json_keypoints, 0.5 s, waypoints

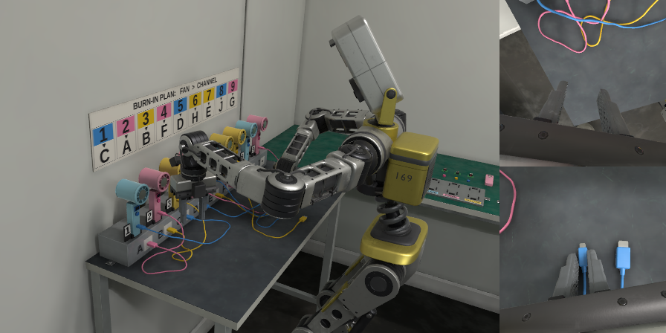R 368 -143 16, 14 -61 -78, -97 -23 0, 14. L 396 450 182, 1 0 -100, -53 -85 -1, 42. Base. Camera -254 1376 808, 43 -82 -39, -87 -49 6
{"right": {"points": [351.1, -70.5, 109.3, 384.8, -139.6, 15.6, 351.6, -147.3, 15.6]}, "left": {"points": [394.3, 449.9, 301.8, 378.9, 423.5, 181.7, 412.1, 476.3, 182.0]}, "base": [0.0, 0.0, 0.000]}

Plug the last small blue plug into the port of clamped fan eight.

{"right": {"points": [351.2, -71.2, 109.3, 380.1, -140.4, 14.8, 355.1, -146.3, 15.0]}, "left": {"points": [395.1, 450.4, 301.7, 379.8, 423.2, 181.7, 412.8, 476.2, 181.7]}, "base": [-0.2, 0.0, 0.001]}
